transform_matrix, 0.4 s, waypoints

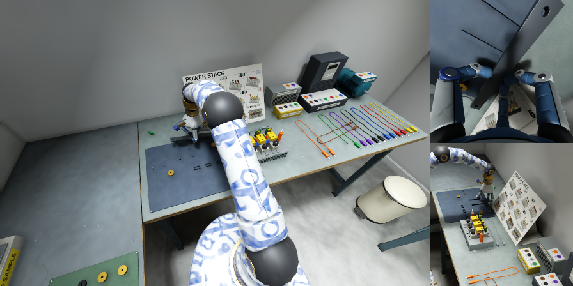R 629 120 41, 0 7 -100, 100 8 0, 17, tips 0 -24 133, 6 11 130, -8 11 129. Base. Camera 17 136 690, 64 -13 -76, -20 -98 0
matrix: -0.082 0.997 -0.004 0.629 0.994 0.082 0.068 0.120 0.068 0.002 -0.998 0.041; gripper: 0.017; thumb: 0.000 -0.024 0.133; index: 0.006 0.011 0.130; middle: -0.008 0.011 0.129
base: 0.000 0.000 0.000

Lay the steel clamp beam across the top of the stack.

matrix: -0.079 0.997 -0.005 0.602 0.994 0.079 0.074 0.048 0.074 0.000 -0.997 0.092; gripper: 0.003; thumb: 0.000 -0.005 0.119; index: 0.004 -0.008 0.122; middle: -0.007 -0.003 0.123
base: 0.001 0.000 0.000
